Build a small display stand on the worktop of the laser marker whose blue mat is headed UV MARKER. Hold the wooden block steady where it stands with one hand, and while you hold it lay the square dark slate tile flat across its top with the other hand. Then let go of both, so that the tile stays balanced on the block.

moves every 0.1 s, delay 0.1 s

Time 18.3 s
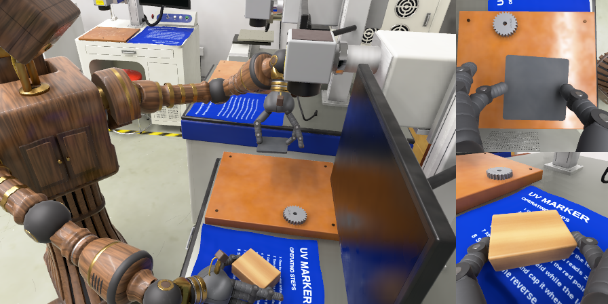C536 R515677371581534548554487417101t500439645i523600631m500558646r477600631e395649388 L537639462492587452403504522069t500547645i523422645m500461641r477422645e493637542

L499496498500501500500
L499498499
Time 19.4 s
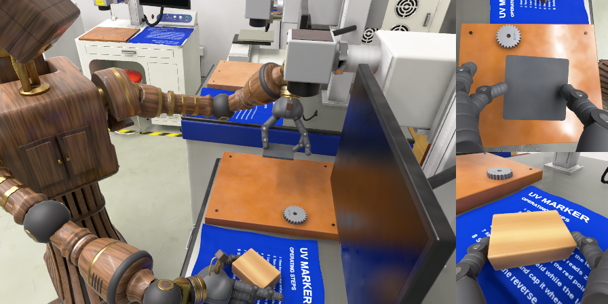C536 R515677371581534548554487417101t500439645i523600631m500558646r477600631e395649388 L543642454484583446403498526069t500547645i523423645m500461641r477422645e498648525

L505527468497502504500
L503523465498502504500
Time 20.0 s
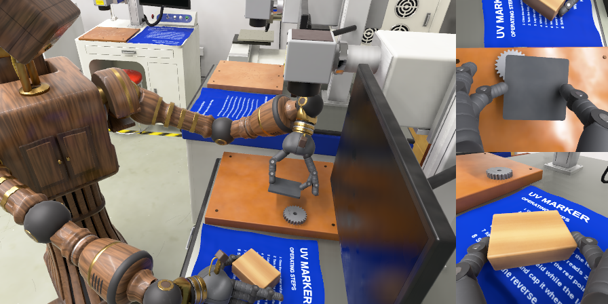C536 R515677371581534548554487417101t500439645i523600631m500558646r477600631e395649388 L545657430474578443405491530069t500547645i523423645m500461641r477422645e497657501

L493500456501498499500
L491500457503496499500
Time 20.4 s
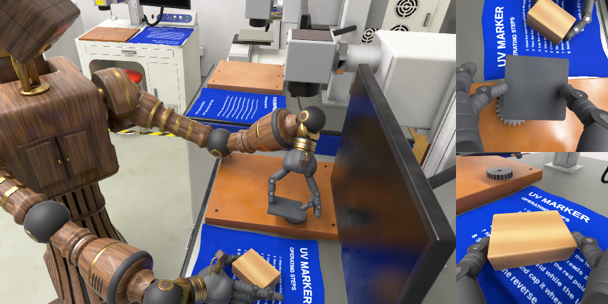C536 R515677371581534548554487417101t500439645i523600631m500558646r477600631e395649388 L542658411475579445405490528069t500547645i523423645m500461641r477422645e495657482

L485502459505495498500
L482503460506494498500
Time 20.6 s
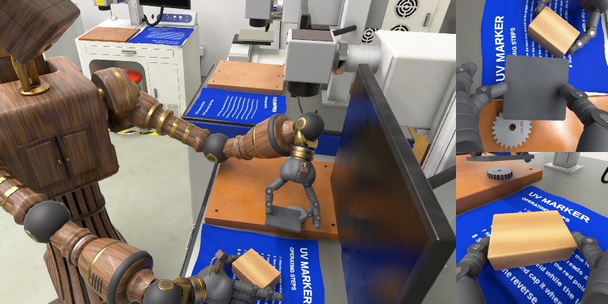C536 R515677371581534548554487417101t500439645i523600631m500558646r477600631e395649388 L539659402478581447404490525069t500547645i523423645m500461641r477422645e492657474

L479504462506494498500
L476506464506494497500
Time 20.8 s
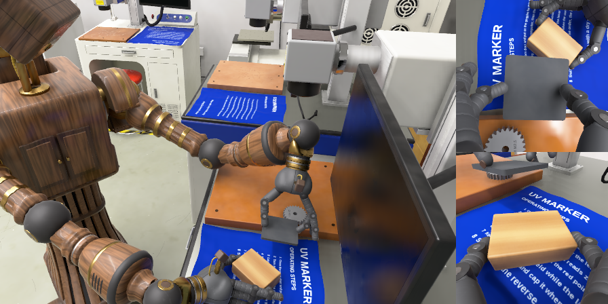C536 R515677371581534548554487417101t500439645i523600631m500558646r477600631e395649388 L535660393481584450403490520069t500547645i523423645m500461641r477422645e489657466

L475508469504494497500
L476509475503495497500
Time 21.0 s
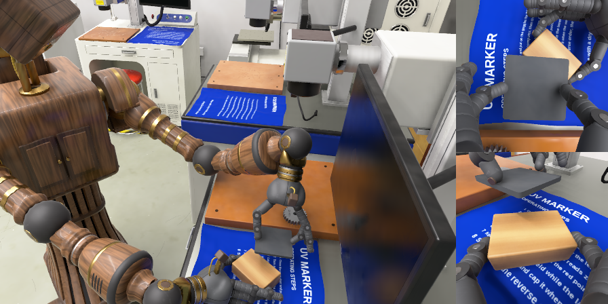C536 R515677371581534548554487417101t500439645i523600631m500558646r477600631e395649388 L530661385485587453402491515069t500547645i523423645m500461641r477422645e485658459

L479510482502495497500
L483509487500496498500
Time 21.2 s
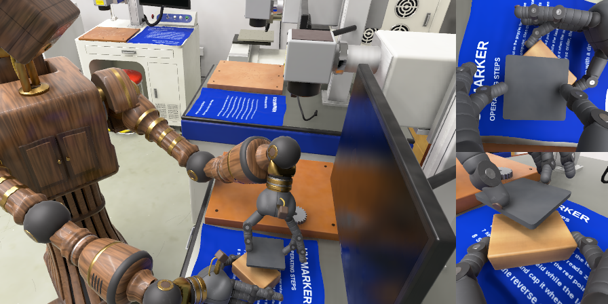C536 R515677371581534548554487417101t500439645i523600631m500558646r477600631e395649388 L525664379489588454401493511069t500547645i523423645m500461641r477422645e480661455

L488506492500497499500
L493503496500498499500
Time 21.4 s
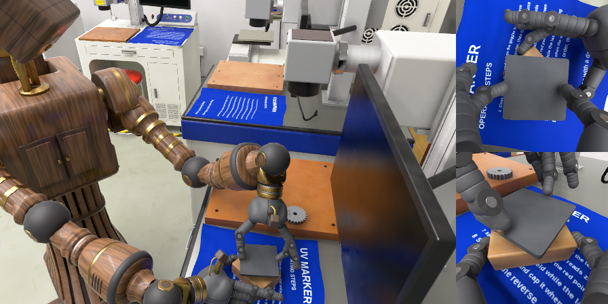C536 R515677371581534548554487417101t500439645i523600631m500558646r477600631e395649388 L521666376492589454400495507069t500547645i523423645m500461641r477422645e477664453

L496501499
hold
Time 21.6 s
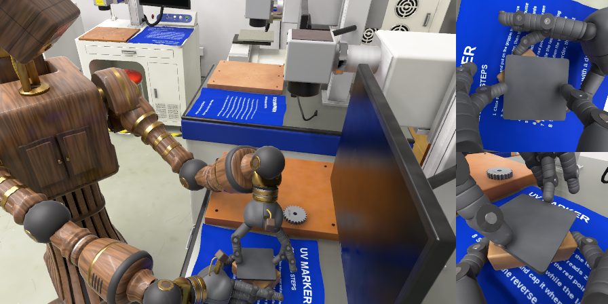C536 R515677371581534548554487417101t500439645i523600631m500558646r477600631e395649388 L519667375494589454400496506069t500547645i523423645m500461641r477422645e475666452

hold
L500499500
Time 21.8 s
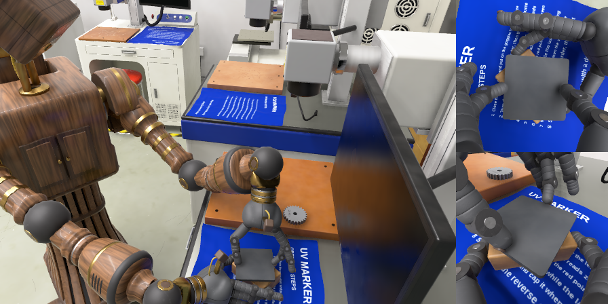C536 R515677371581534548554487417101t500439645i523600631m500558646r477600631e395649388 L519667375494589454400496506069t500547645i523423645m500461641r477422645e475666452

Rt500501501m500497501
Rt500503501i500497502m500495501r500497502
Ri500495504r500495504
Rt500505500i500494504m500495500r500494504
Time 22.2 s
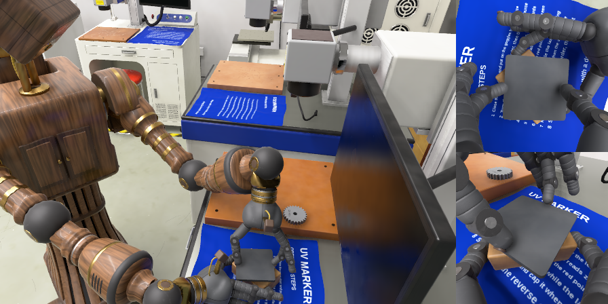C536 R515677371581534548554487417100t500439645i523600632m500557647r477600632e395649388 L519667374494589454400496506069t500547645i523423645m500461641r477422645e475666452

Ri500495504r500495504
Ri500496503r500496503
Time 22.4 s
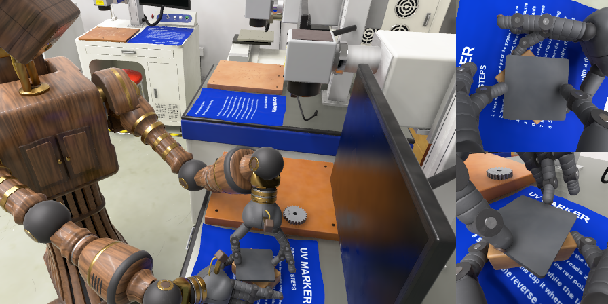C536 R515677371581534548554487417099t500440645i523596634m500556647r477596634e395649388 L519667374494589454400496506069t500547645i523423645m500461641r477422645e475666452

Ri500497502m500494501r500497502
hold
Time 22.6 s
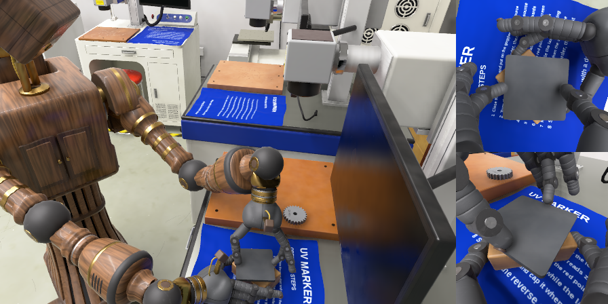C536 R515677371581534548554487417098t500441645i523594636m500557646r477594636e395649388 L519667374494589454400496506069t500547645i523423645m500461641r477422645e475666452

L500501501
L500503501500501500500
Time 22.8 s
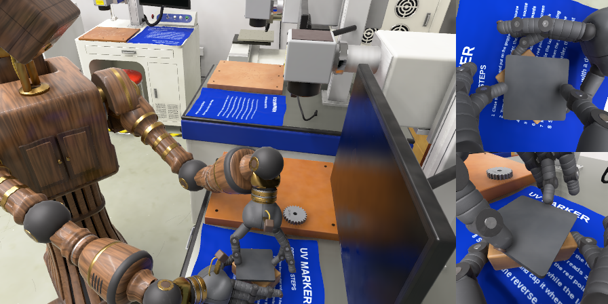C536 R515677371581534548554487417098t500441645i523592637m500557646r477592637e395649388 L519667374494589454400496506069t500547645i523423645m500461641r477422645e475666452

L500504500
L500503500
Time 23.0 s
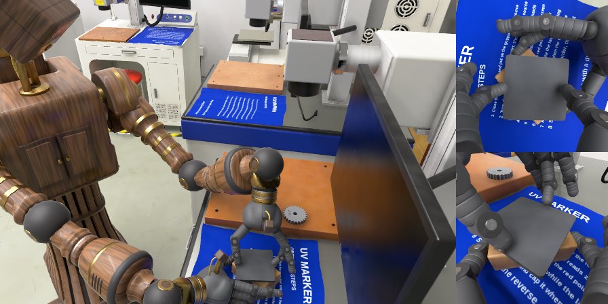C536 R515677371581534548554487417098t500440645i523591638m500556647r477591638e395649388 L519668375493589454400496506069t500547645i523423645m500461641r477422645e475666452

L500501500
L500500500t500487499m500517497
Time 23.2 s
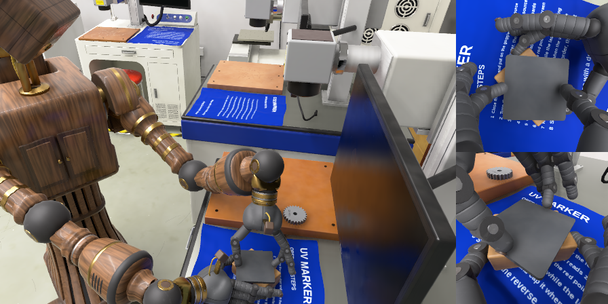C536 R515677371581534548554487417098t500440645i523591638m500556647r477591638e395649388 L519669375493589454400496506069t500547645i523423645m500461641r477422645e475667452

Lt500495500m500506499
Lt500501500m500499501
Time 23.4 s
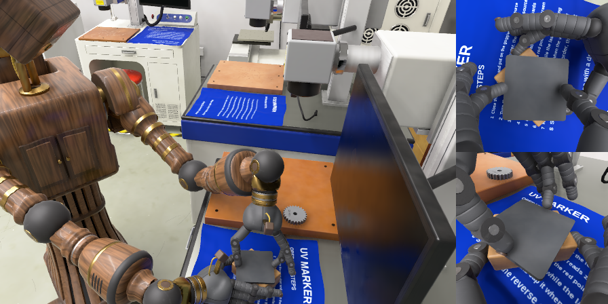C536 R515677371581534548554487417098t500440645i523591638m500556647r477591638e395649388 L519669374493589454400496506069t500547645i523423645m500461641r477422645e475667452

Lt500503500m500498503
Lt500504500m500496505
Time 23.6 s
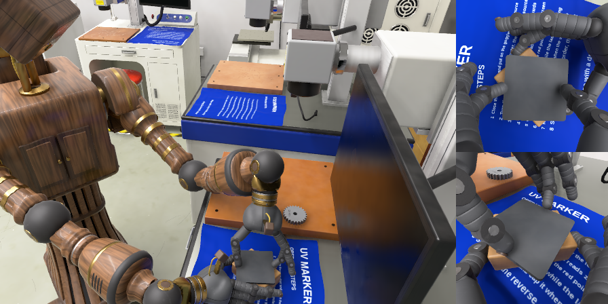C536 R515677371581534548554487417098t500440645i523591638m500556647r477591638e395649388 L519669374493589454400496506069t500548645i523423645m500461641r477422645e475667452

Lt500505501m500495505
Lt500514500i500488494m500482503r500488494
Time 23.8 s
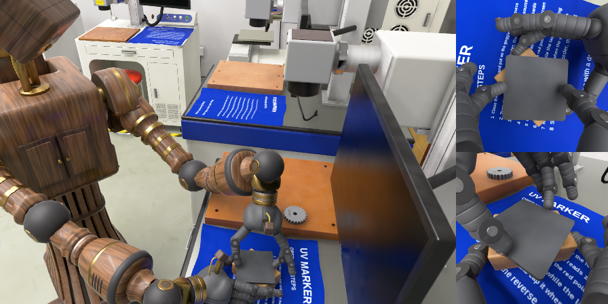C536 R515677371581534548554487417098t500441645i523591638m500557647r477591638e395649388 L519669375493589454400496506073t500549645i523423645m500459644r477422645e475667452

Lt500517500i500486492m500481502r500484491
Lt500517499i500486492m500484500r500484490
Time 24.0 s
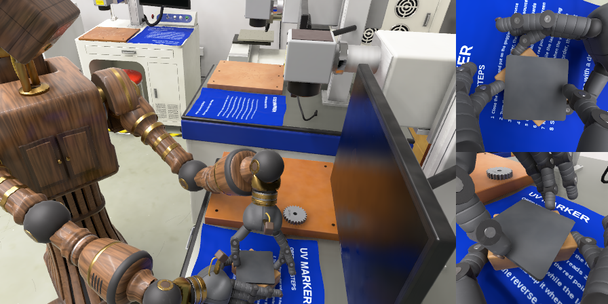C536 R515677371581534548554487417098t500441645i523591638m500557647r477591638e395649388 L519669375493589454400496506082t500553645i523421644m500453647r477420644e475667452

Lt500508499i500487491m500497499r500487491
Lt500499499i500489492m500503499r500489492
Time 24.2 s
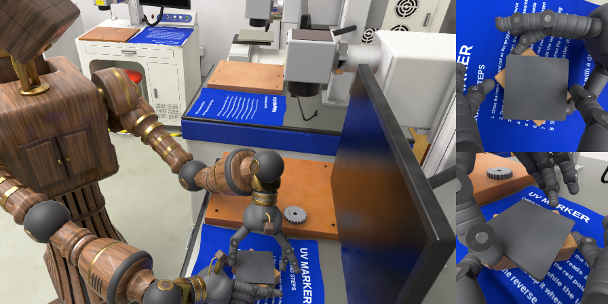C536 R515677371581534548554487417098t500441645i523591638m500557647r477591638e395649388 L519669375493589454400496506106t500564645i523410639m500440647r477409638e475667452

Lt500494500i500491493
Lt500492500
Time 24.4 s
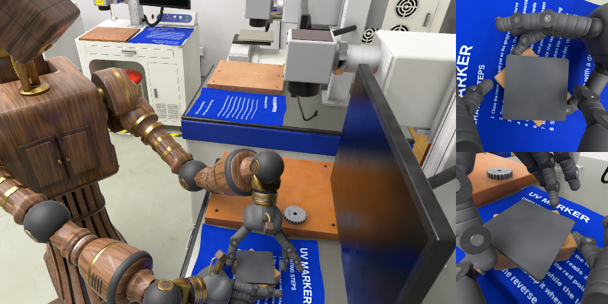C536 R515677371581534548554487417098t500441645i523591638m500557647r477591638e395649388 L519669375493589454400496506108t500566645i523403634m500441647r477401633e475667452

Lt500495500i500497497r500499499
Lr500499499
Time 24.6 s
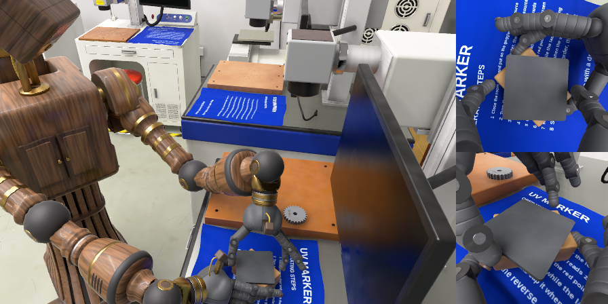C536 R515677371581534548554487417098t500441645i523591638m500557647r477591638e395649388 L519669374493589454400496506101t500562645i523399631m500443646r477398630e475667452

hold
Lr500498498
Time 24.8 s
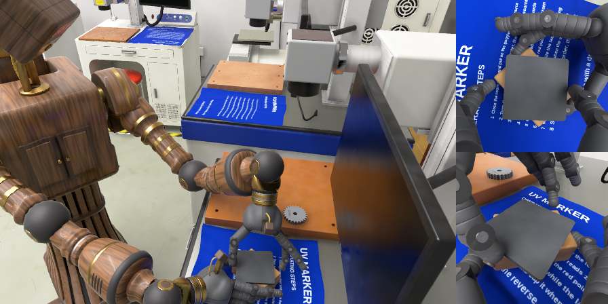C536 R515677371581534548554487417098t500441645i523591638m500557647r477591638e395649388 L519669374493589454400496506099t500559645i523398630m500443646r477399631e475667452

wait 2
Rt500502500m500497500 L500498501t500505500m500495500
Rt500499500m500500501 L500496501
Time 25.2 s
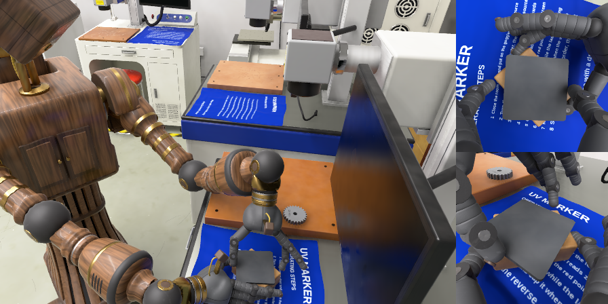C536 R515677371581534548554487417098t500441645i523591638m500557647r477591638e395649388 L519669374493589454400496506098t500559645i523398629m500443646r477399631e475667452

Rt500498500m500502500 L500494500
Rt500497500m500503500 L500491500
